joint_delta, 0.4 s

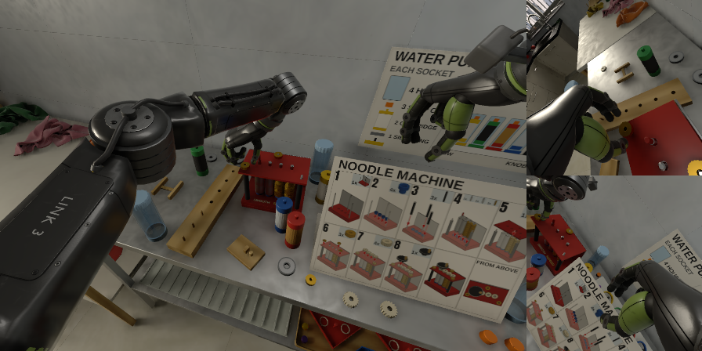R joints 128 68 -95 119 93 -82 42, 423 -261 1181, 0 0 -100, 98 18 0, 34, tips 15 22 125, 24 72 126, 7 71 125, -10 40 66, -22 39 59. L joints 98 -4 -103 48 77 -110 130, 584 61 1013, 0 -1 -100, -12 -99 1, 34, tips 15 -22 124, 24 -71 125, 6 -71 126, -10 -40 66, -22 -39 60. Torso joints 431. Base. Head 1 43. Camera 106 -1 1405, 73 2 -69, 2 -100 0

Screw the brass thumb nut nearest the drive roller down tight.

R501499501499501499500501t500499500m500500500r500500501l501499500 L475490503477478513495499t500499500i500501500m500501500r500500500l500500500 T499 B500500500
